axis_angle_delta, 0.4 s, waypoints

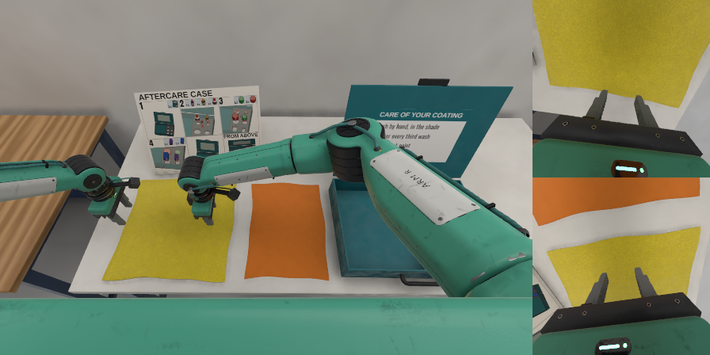R 488 173 85, 1 -1 -100, -100 1 -1, 50. L 489 442 88, 0 -1 -100, -100 1 0, 51. Base. Head 0 54. Camera 129 4 787, 58 0 -82, 0 -100 0

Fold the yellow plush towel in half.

right position: -0.5 -1.0 -6.9; rotation: -0.02 0.04 -1.00 1.0
left position: 0.2 -0.8 -6.5; rotation: 0.16 -0.31 -0.94 2.0
base: 0.0 0.0 0.0
